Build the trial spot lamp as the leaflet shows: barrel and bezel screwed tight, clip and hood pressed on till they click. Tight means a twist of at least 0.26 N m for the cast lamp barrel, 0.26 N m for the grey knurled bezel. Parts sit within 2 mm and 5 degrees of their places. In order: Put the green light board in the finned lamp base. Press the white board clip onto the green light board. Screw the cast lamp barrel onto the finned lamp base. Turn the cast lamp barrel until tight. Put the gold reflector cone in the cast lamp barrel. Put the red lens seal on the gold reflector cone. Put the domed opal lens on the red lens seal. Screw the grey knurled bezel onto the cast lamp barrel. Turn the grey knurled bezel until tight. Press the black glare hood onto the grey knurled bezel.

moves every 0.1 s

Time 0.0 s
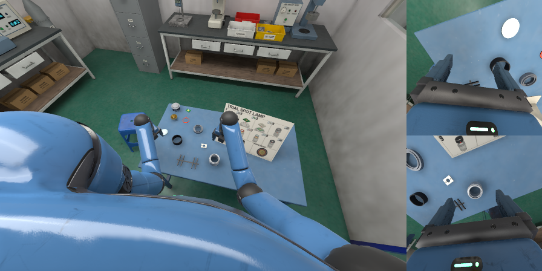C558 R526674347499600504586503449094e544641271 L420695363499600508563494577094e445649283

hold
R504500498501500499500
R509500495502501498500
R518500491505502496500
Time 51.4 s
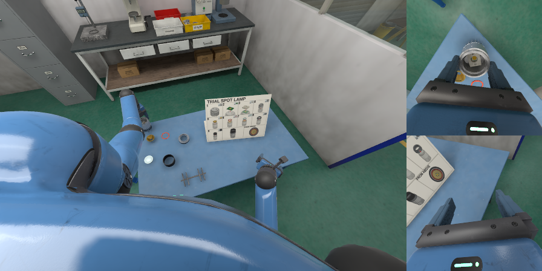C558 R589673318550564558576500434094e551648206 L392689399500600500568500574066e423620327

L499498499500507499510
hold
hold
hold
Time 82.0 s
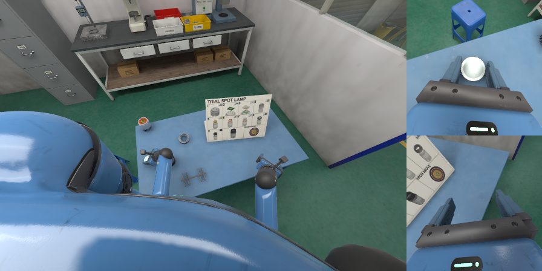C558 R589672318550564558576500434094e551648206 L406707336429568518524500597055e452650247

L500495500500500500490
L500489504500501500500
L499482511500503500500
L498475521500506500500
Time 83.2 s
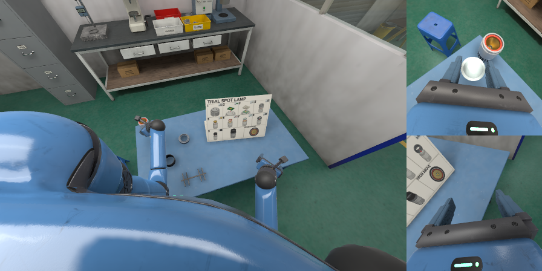C558 R589672318550564558576500434094e551648206 L403680376438568539553500585054e450650277

L495497536500508500500
L496500524501506500500
L497501514
L499501507500502500500
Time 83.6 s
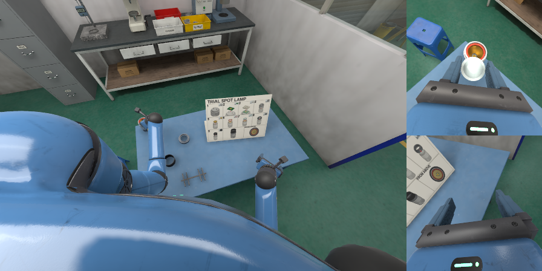C558 R589673318550564558576500434094e551648206 L401679391442568546562500578054e448648285

hold
hold
hold
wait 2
L496501503
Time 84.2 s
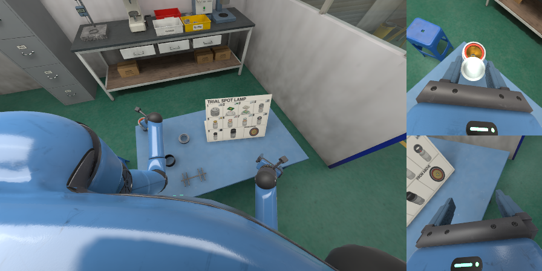C558 R589673318550564558576500434094e551648206 L401679392443568546563500578054e448648286

L491501507
L486502511
L482503514
L481504515
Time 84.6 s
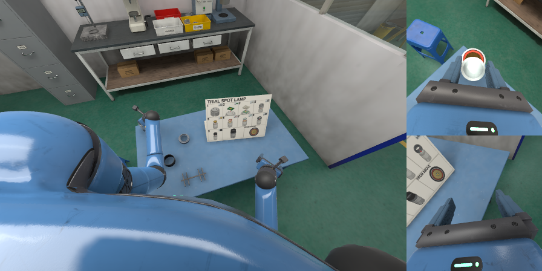C558 R589672318550564558576500434094e551648206 L395681396443568546563500578054e445647291

L483505514
L490506508
L497506502
L500505500500500500500
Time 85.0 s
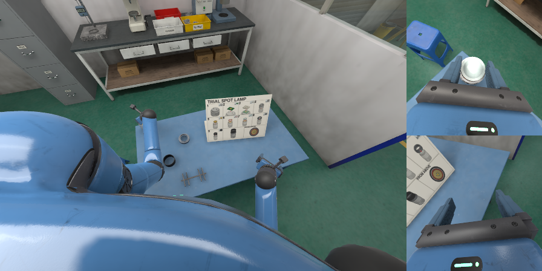C558 R589672318550564558576500434094e551648206 L391683400443568546563500578054e444645295

L500504500
L500502500
hold
hold
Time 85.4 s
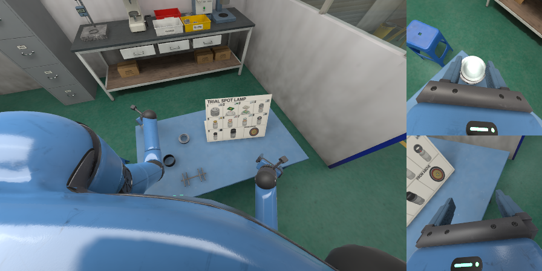C558 R589673318550564558576500434094e551648206 L390685400443568546563500578054e443645296

L500500500500500500515
L500500499500500500512
hold
hold
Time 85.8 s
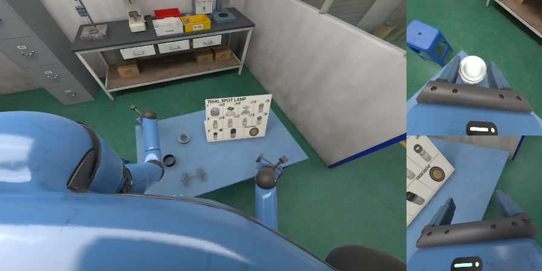C558 R589673318550564558576500434094e551648206 L390685400443568546563500578062e443645296

hold
hold
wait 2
L500496500
L501492500500499500524
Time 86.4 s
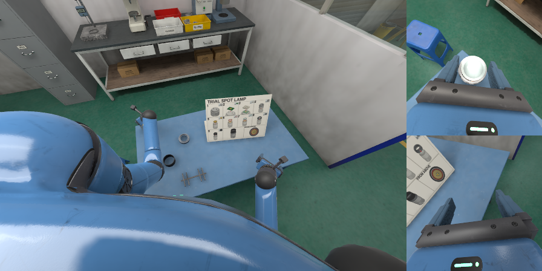C558 R589673318550564558576500434094e551648206 L390684400443568546563500578066e443645296

L505487499502497496500
L511483497504492491500
L526483493508482483500
L541484490511472475500
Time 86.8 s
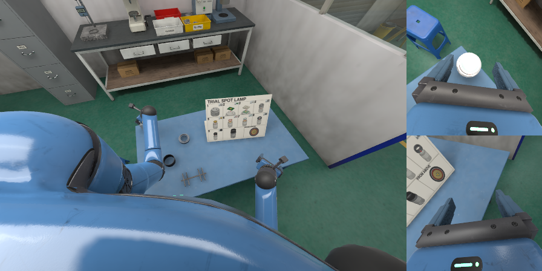C558 R589672318550564558575500434094e551648206 L397678399447573543550486586090e445645296

L549490487511467472500
L551496486510464472500
L552503486509462473500
L552508486507461474500
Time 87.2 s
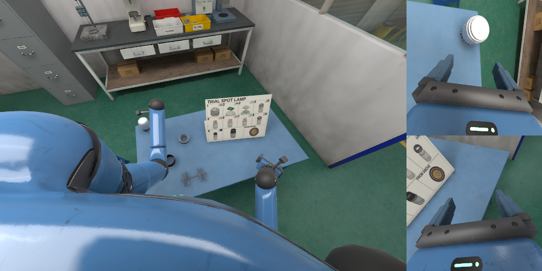C558 R589673318550564558575500434094e551648206 L418675393461587531489462592090e448645297

L552513486505461476500
L551517486503460477500
L549521486501458479500
L548524486500457480500
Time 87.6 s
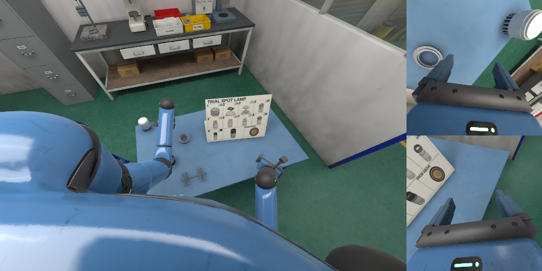C558 R589672318550564558575500434094e551648206 L441682387477596518427471562090e452644298

L546528487498457482500
L541530488496458484500
L533526490495464487500
L524521493495472490500
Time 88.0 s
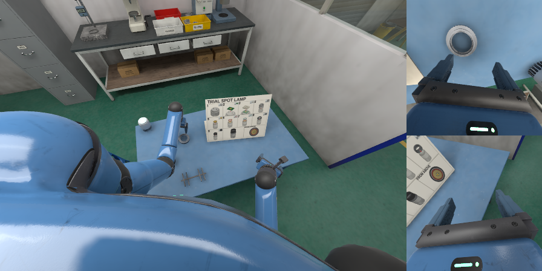C558 R589673318550564558575500434094e551648206 L458694382494600504400494508090e455643300

L516516495497482494500
L509510497498490497500
L504504498
hold
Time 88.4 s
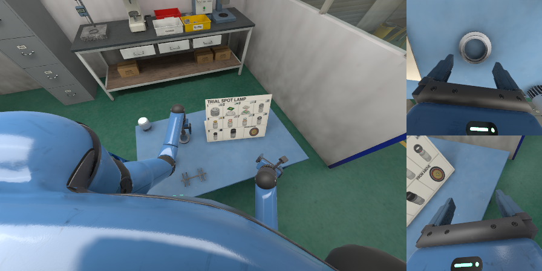C558 R589673318550564558576500434094e551648206 L463699380499600500401499489090e455643301

L500500500
hold
hold
L500502497
L501505493500500500487
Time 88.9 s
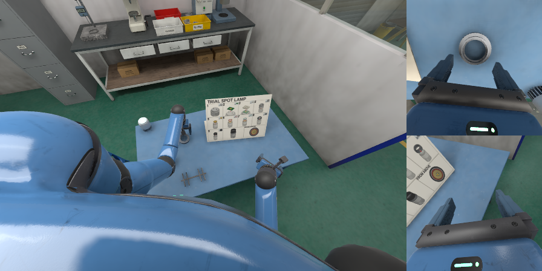C558 R589673318550564558576500434094e551648206 L463700380500600500401500489090e455643300

L502508490
L502510489
L502510491
L501508494
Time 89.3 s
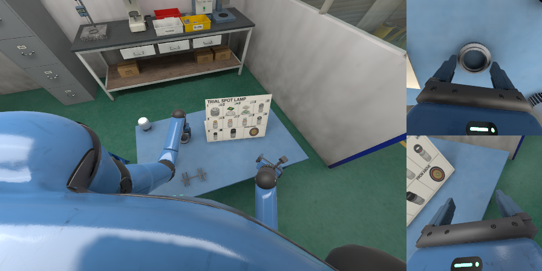C558 R589672318550564558576500434094e551648206 L464704375500600500401500489077e455645296

L501505497
L500503498
L500502499
hold
